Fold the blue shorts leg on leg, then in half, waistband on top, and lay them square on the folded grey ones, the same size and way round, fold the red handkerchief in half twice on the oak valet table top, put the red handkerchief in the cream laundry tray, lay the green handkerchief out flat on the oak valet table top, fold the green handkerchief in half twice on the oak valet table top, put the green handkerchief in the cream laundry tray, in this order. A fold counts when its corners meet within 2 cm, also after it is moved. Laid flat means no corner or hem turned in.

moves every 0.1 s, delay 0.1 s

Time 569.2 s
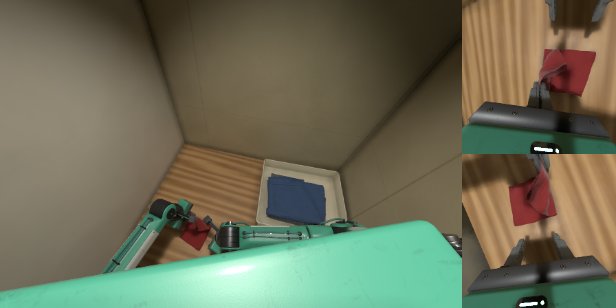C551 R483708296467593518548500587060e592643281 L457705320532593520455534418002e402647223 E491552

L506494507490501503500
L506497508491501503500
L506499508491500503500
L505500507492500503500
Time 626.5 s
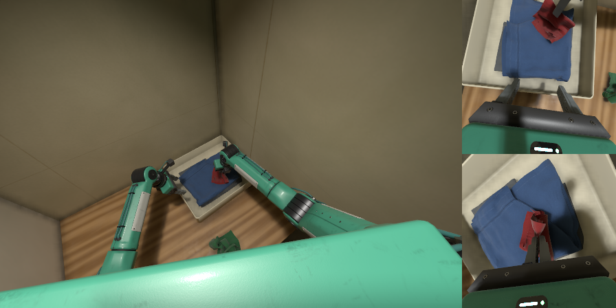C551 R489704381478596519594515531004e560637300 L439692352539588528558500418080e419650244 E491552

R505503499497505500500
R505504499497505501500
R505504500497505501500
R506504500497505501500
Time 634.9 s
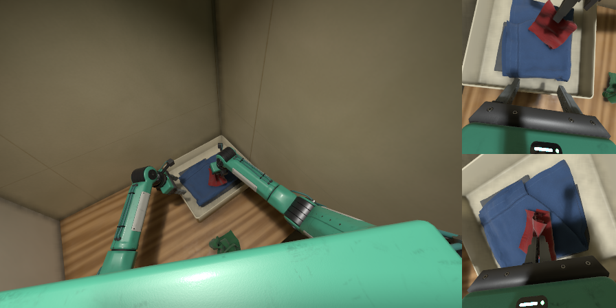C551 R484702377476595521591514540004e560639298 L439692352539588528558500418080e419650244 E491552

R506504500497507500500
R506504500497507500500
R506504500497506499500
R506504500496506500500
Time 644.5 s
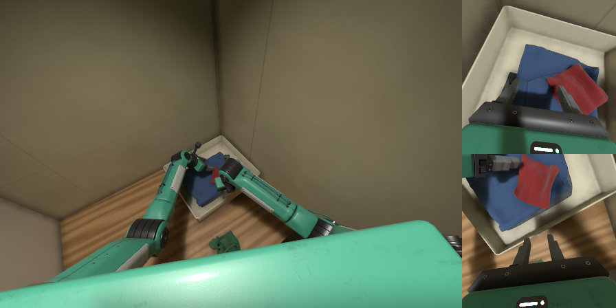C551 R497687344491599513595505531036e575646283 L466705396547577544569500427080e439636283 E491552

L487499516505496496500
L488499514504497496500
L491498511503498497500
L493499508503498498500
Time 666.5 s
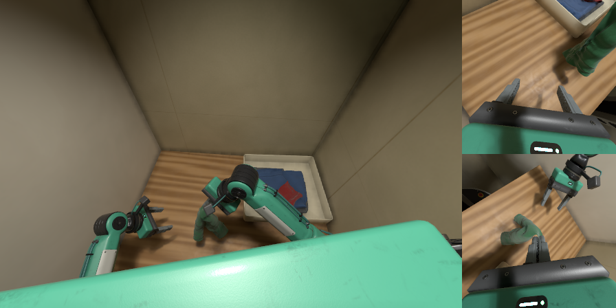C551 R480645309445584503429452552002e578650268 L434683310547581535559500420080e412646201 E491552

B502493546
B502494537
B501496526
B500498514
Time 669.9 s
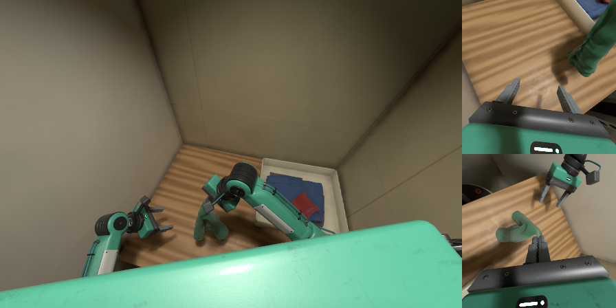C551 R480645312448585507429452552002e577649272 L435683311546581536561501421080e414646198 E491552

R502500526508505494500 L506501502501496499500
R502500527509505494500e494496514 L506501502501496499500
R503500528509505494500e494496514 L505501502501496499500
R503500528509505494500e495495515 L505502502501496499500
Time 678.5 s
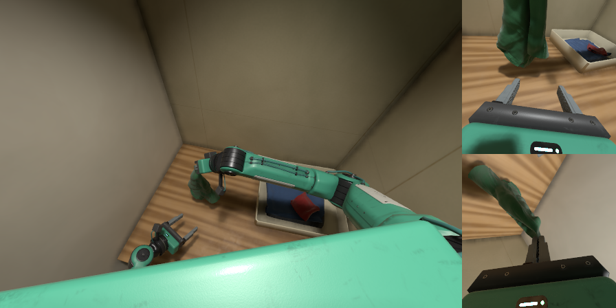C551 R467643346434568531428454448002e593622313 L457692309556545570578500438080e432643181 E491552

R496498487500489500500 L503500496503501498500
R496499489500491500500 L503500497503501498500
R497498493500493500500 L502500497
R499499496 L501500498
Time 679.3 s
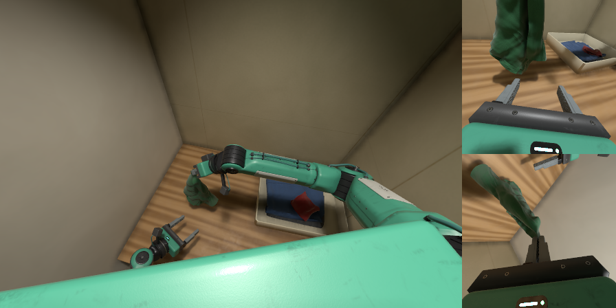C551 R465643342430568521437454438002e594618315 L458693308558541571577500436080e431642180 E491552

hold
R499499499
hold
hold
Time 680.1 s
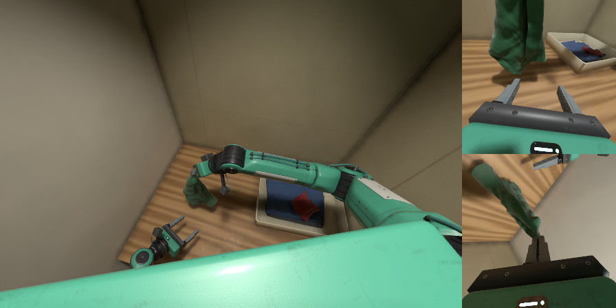C551 R465643342430568521437454438002e594618315 L458693308558541571577500436080e431642181 E491552

hold
hold
hold
hold
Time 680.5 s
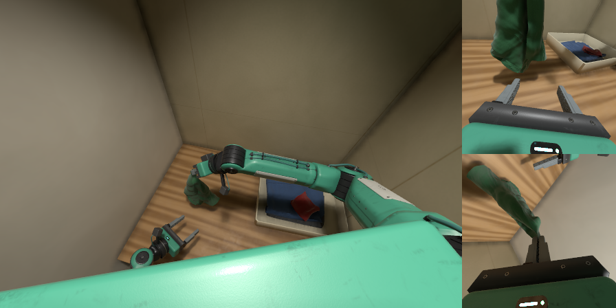C551 R465643342430568521437454438002e594618315 L458693308558541571577500436080e431642180 E491552

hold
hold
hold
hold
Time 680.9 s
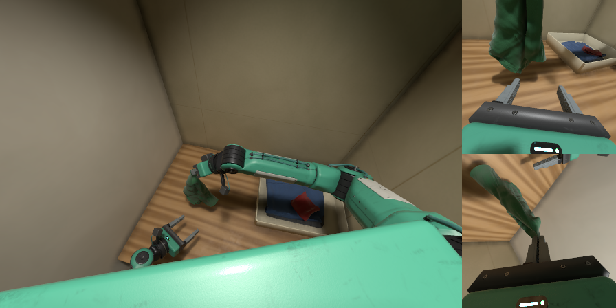C551 R465643342430568521437454438002e594618315 L458693308558541571577500436080e431642181 E491552

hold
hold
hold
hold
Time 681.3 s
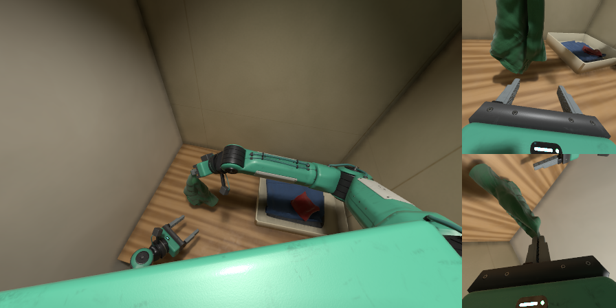C551 R465643342430568521437454438002e594618315 L458693308558541571577500436080e431642181 E491552

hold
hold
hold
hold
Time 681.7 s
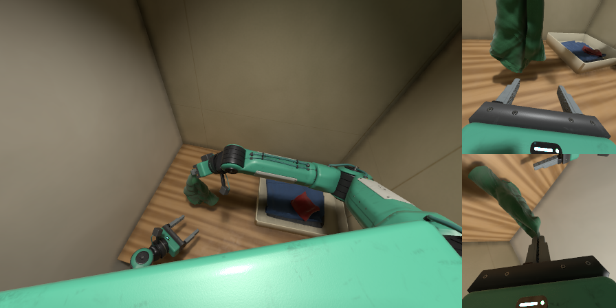C551 R465643342430568521437454438002e594618315 L458693308558541571577500436080e431642181 E491552

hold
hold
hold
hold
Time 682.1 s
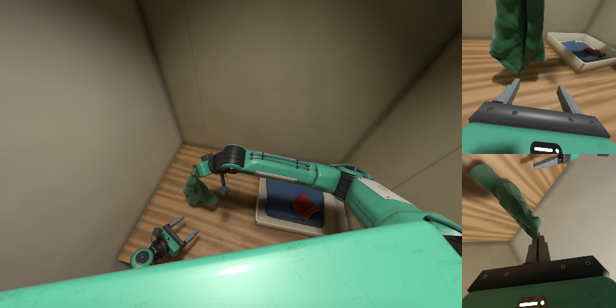C551 R465643342430568521437454438002e594618315 L458693308558541571577500436080e431642181 E491552

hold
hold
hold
Re502493505
Re505479516
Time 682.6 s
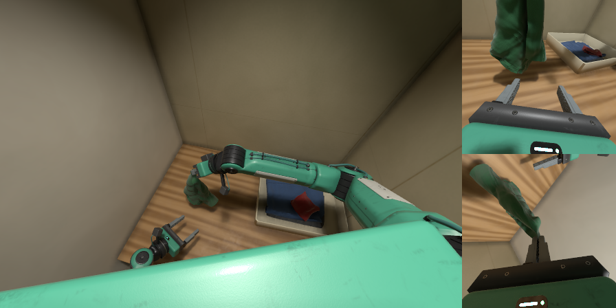C551 R464643342430568521437454438002e594618316 L458693308558541571577500436080e431642181 E491552

Re506466525
Re505462526
R501499500e503461525
Re501460524
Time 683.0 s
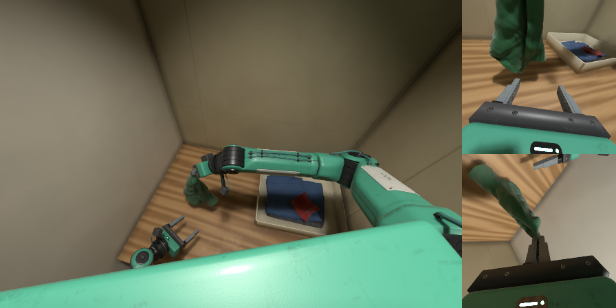C551 R464643342430568521437454438002e595607323 L458693308558541571577500436080e431642181 E491552

R502499499e499461522
Re496461520
R501499499e494461519
Re491462517
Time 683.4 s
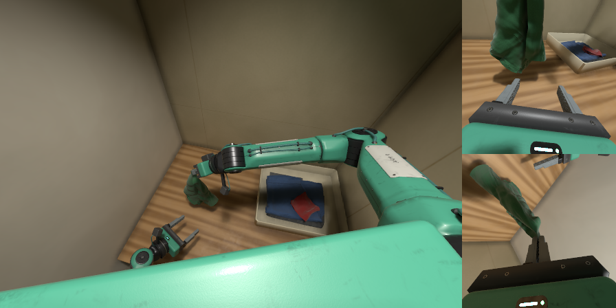C551 R464643341429568521437454438002e594587334 L458693308558541571577500436080e431642180 E491552

R501499500e489463515
Re488462514
Re486463513
Re485465511
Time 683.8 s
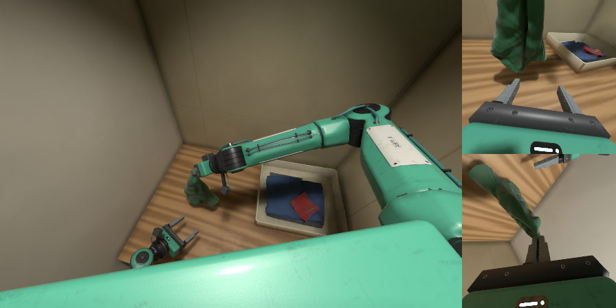C551 R465643341429568521437454438002e591576339 L458693308558541571577500436080e431642180 E491552

R500499499e484468509
Re483467508
R501499500e482470506 L501500499500500500496
R501502500e487480504 L500499499e503501501
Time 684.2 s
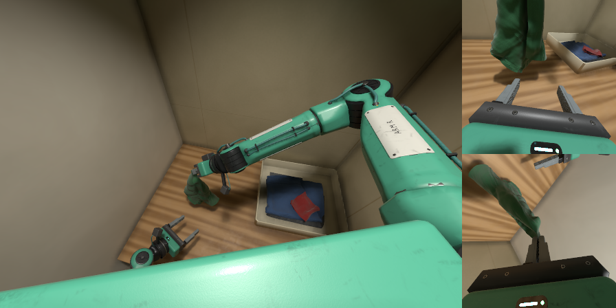C551 R464643341429568520437453438002e585562343 L458693308558541571577500436080e431642180 E491552

R501507501e493495502 L500498499498499501496
R502513502 L500498499497498502500
R503514505 L500497499496498503496
R503518506 L500499499495498503500
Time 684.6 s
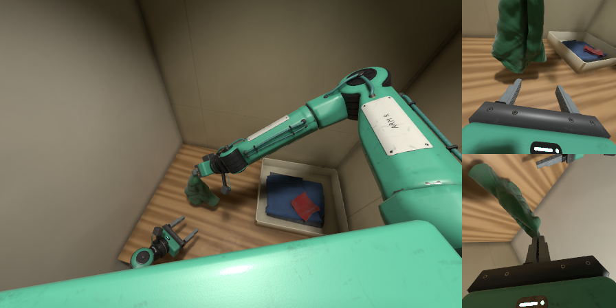C551 R465645342430568520437453438002e582559344 L458692308557543570578500437073e433642180 E491552

R503519507 L500500499494498504500
R503518509501500500500 L500500500493497504500
R504518511 L500500501493497504500
R504516513 L501501504493497504500
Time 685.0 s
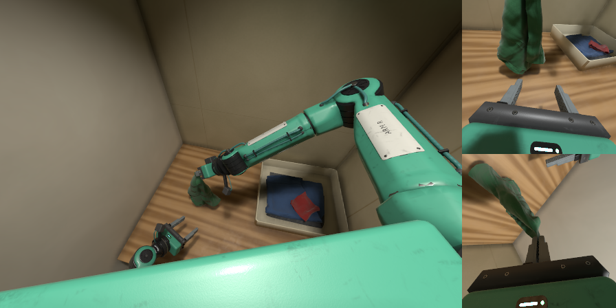C551 R466654346429568520437454437002e582565343 L458692308552552568580498440069e436642180 E491552

R505515514 L503502506493497504500
R505514515 L504502508493497504500
R505514516 L504501509494497504500
R504513516 L504501509494497504500
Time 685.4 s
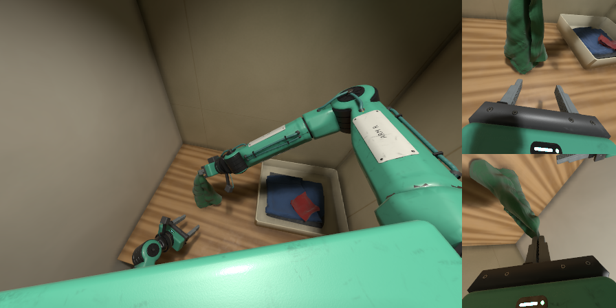C551 R467661352429568521437454437002e582569342 L458693310546562564583497444069e443644184 E491552

R504512516 L504501510494497504500
R504512516 L505501510493497504500
R505512517 L505501510493498504500
R505512517 L505501510494498504500
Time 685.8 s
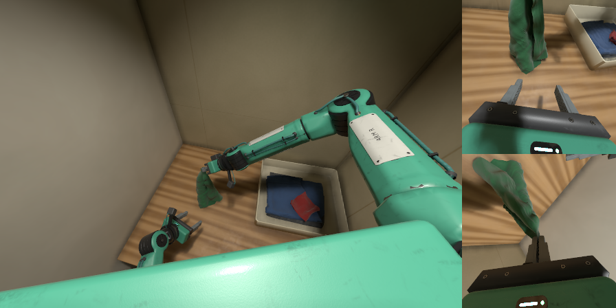C551 R469667360430568521437454437002e581572342 L460694315538571559586497448069e452647192 E491552

R504512517 L504501510494497504500
R504512516 L504501509494497504500
R505513515 L505502509494497504500
R505514515 L505502509494498503500
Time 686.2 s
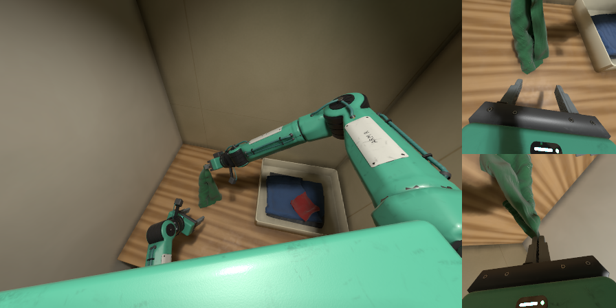C551 R471673368429568521437454437002e579575342 L462695320532578554588498452069e458648199 E491552

R504513516 L505502509494498503500e504504518
R504512517 L505503509495498503500e499504517
R504513516 L505503509495497504500e498504517
R504513516 L505503509495497503500e498504519
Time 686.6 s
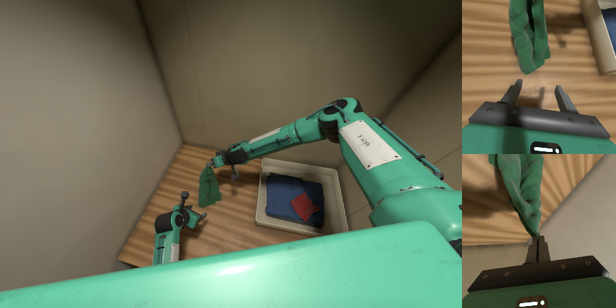C551 R473679375429568520437454437002e576578341 L464697324527583548589498455069e459650205 E491552

R504512516 L505503510494498503500e498504520
R504512516 L506504509494498503500e498504521
R504513516 L506504510495498504500e498504521
R504511515 L505504509495498503500e497503520
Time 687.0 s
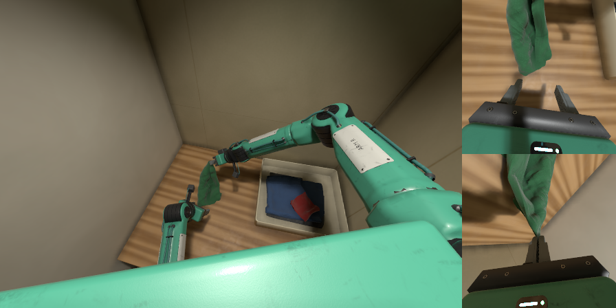C551 R474684381429568520437454437002e573581341 L466698328521588543591498458069e458651211 E491552

R504509514 L505503508495498503500e495503519
R503508510 L504502506496498502500e493503516
R502506508 L503501504497499502500e492503513
R501502504 L501501503e494501509
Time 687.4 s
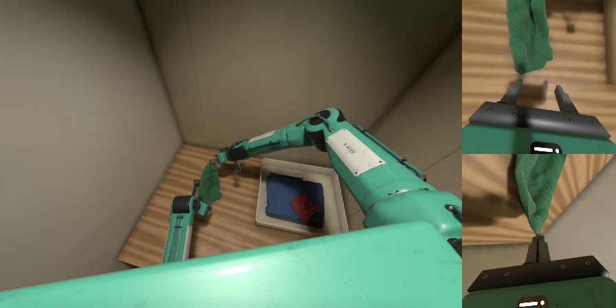C551 R476689387430568520437454437002e570585340 L469700331516591537592499461069e456652218 E491552

Le497500505
R500499499 L500499499
hold
L500499499
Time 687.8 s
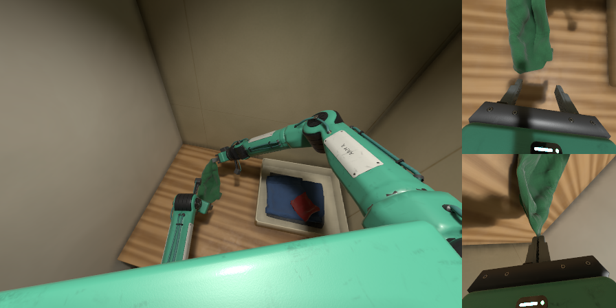C551 R476690388430568521437454438002e569586339 L469700332515592536592500461069e455652219 E491552

hold
hold
L499500499
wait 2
L500499500500499500496
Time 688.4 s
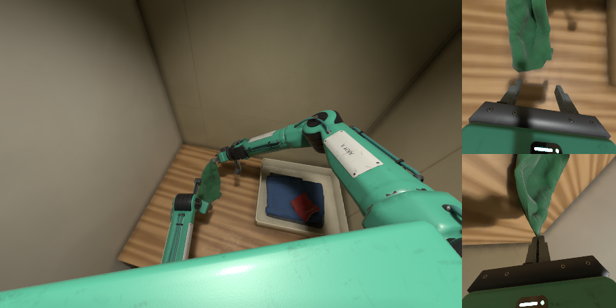C551 R476690388430568521437454438002e569586339 L469700332515592536592500461069e455652220 E491552

L501500505498498501500
L504501510496497501496
L507503516494496502500e500501530
L509505519493495502496e494501536
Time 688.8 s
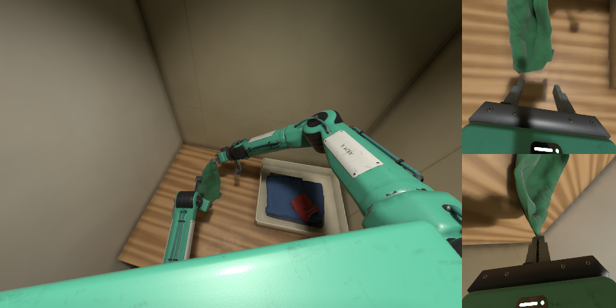C551 R476690388430568521437454437002e569586340 L470701335514593534593500463061e456652223 E491552

L508508521491495503500e498498541
L508510520490494503496e500496543
L508512518490493503500e496494543
L506515516490493503496e492493543
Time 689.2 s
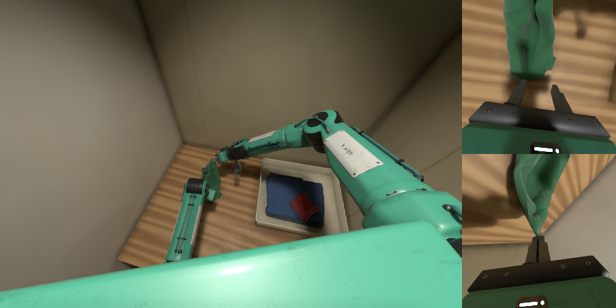C551 R476690388430568521437454438002e569586339 L473704343508597523596499471053e455652238 E491552

L504517514491494503500e491492540
L503518511492495502496e490492537
L502518508495497501500e489493528
L501518506498499500496e493495519
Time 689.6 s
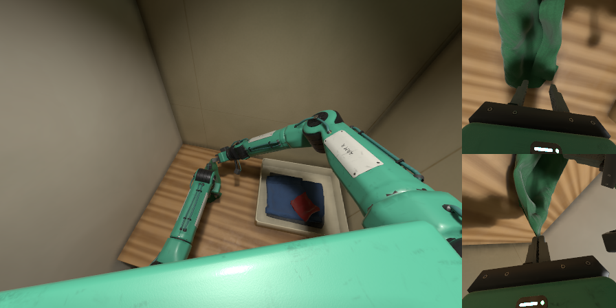C551 R476690388430568521437454438002e569586339 L475712350502600509598500480045e452649254 E491552

L501516503
L501511501501500500496
L501505500
hold
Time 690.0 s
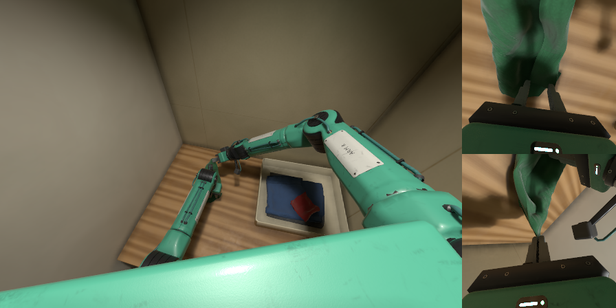C551 R476690388430568521437454438002e569586339 L476719352501600508598500481037e450647259 E491552

hold
hold
hold
L499499500
L500500501
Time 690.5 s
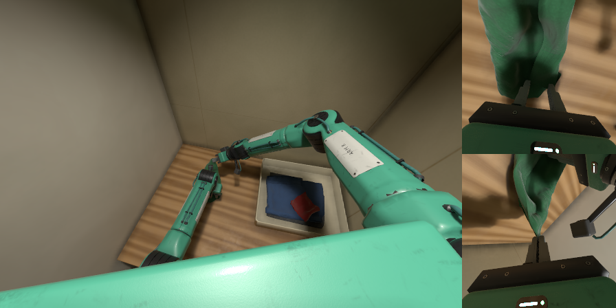C551 R476690388430568521437454438002e569586339 L476719352501600508598500481037e450647259 E491552

L500501503
L500503502
L500504500
L500505498
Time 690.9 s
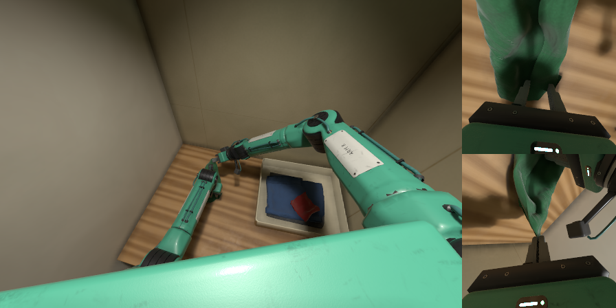C551 R476690388430568521437454438002e569586339 L476721353501600508598500481037e450647260 E491552

L500505498
L500505499
L500504499
L500503499500500500497
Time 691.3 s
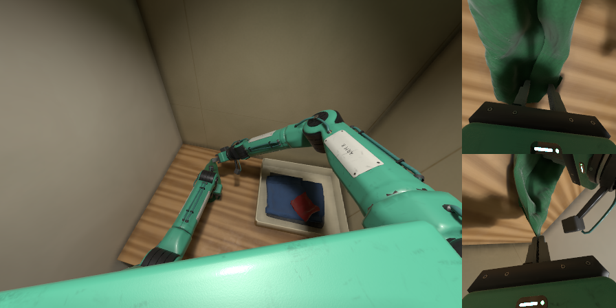C551 R476690388430568521437454437002e569586339 L476723353501600508598500481037e451647261 E491552

L500503499500500500508
L499499499
hold
hold
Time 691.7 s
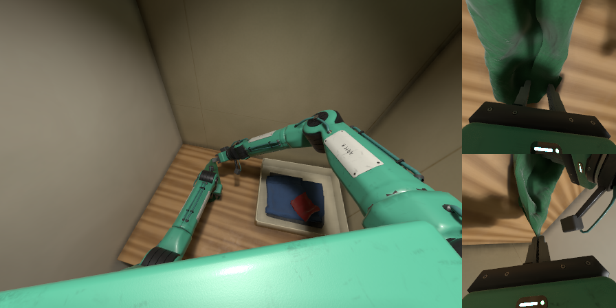C551 R476690388430568521437454437002e569586339 L476723353501600508598500481035e451646261 E491552

hold
hold
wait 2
L499500499498500500500
L499502499496500500500
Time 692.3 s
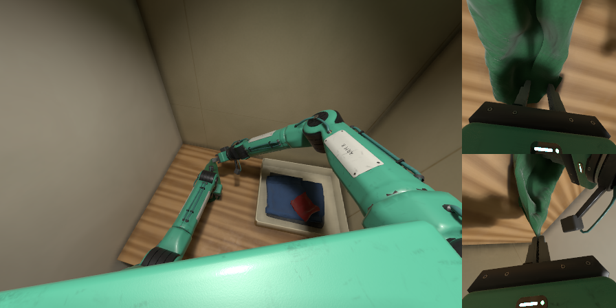C551 R476690388430568521437454437002e569586339 L476723353501600507598500481035e451646262 E491552

L500503499495500501500e499494515
L500502499495500501500
hold
L499502499499500501497
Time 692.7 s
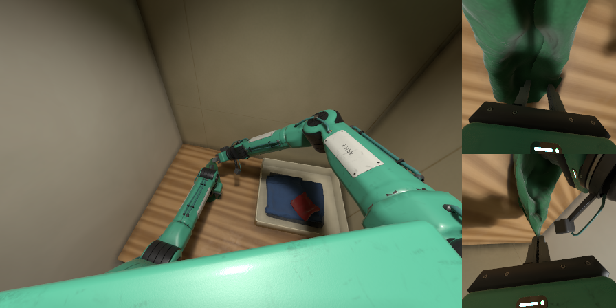C551 R476690388430568521437454437002e569586340 L476723353501600501598499481035e451645266 E491552

L499502498
L499502498500500501497
hold
L498502498500500500497
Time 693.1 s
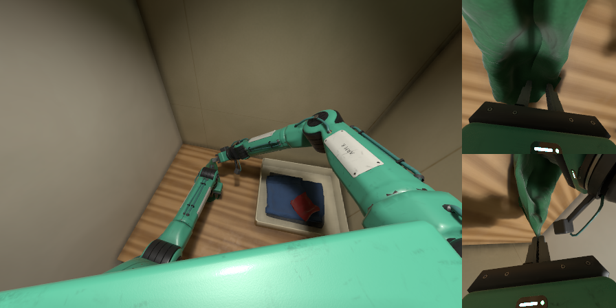C551 R476690388430568521437454437002e569586340 L476723353500600501598500481030e451645266 E491552

hold
L498502498500500501497
L499502498
L499502498500500501497
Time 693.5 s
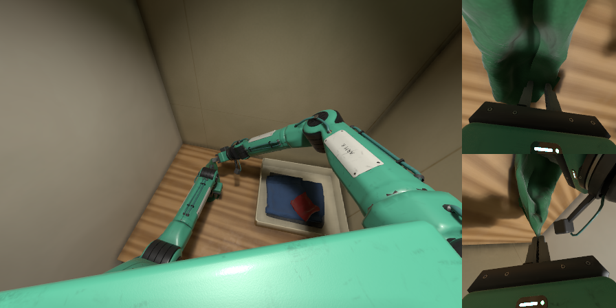C551 R476690388430568521437454437002e569586339 L476723353501600501598500481025e450645266 E491552

hold
L498502498500500501497
hold
L498503498500500500497
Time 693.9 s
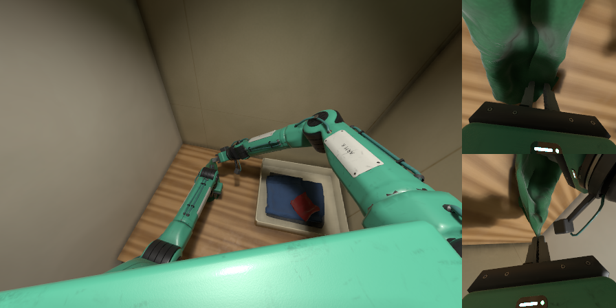C551 R476690388430568521437454437002e569586339 L476723353500600501598500481019e451645266 E491552

hold
L498502498499500501497
hold
L499503499500500501497
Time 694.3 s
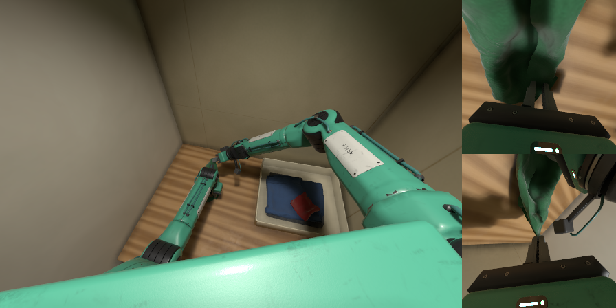C551 R476690388430568521437454437002e569586340 L476723353501600500598500480014e451644266 E491552

hold
L498502498500500500497
hold
L498502498500499501497
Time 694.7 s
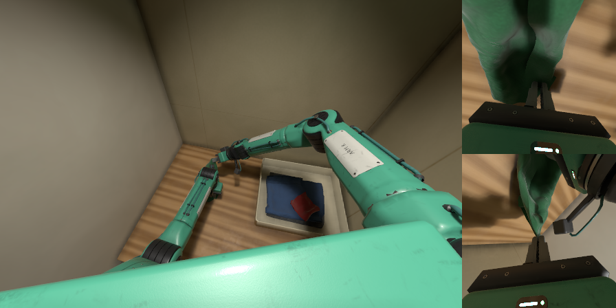C551 R476690388430568521437454437002e569586340 L476723353501600501598499480008e451644266 E491552

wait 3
L499503498
hold
hold
L498502498
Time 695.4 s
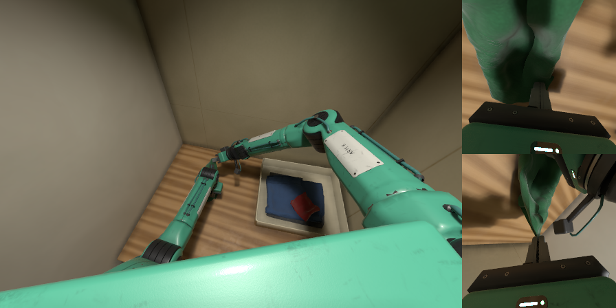C551 R476690388430568521437454437002e569586339 L476723353500600501598500481000e451644266 E491552

hold
hold
hold
hold
L499503498
hold
hold
L498502498
hold
hold
hold
hold
L499503498
hold
hold
L499502498
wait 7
L498503498
hold
L499502498
hold
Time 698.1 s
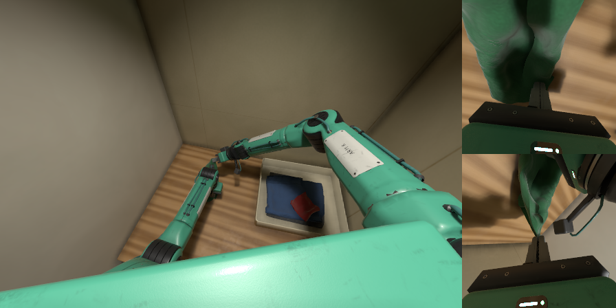C551 R476690388430568521437454438002e569586339 L476723353500600501598500481000e451644266 E491552

hold
hold
hold
hold
hold
hold
L498503498
hold
L499502498
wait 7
L499503498
hold
hold
L498500498499501500500
L498497498499502500537
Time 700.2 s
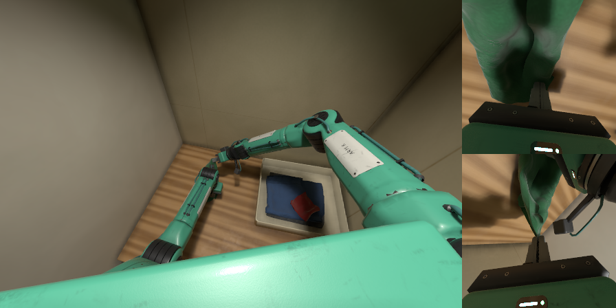C551 R476690388430568521437454437002e569586340 L476723353500600501598500481000e451644266 E491552

L496493500
L494491501
L492494502
L493497502
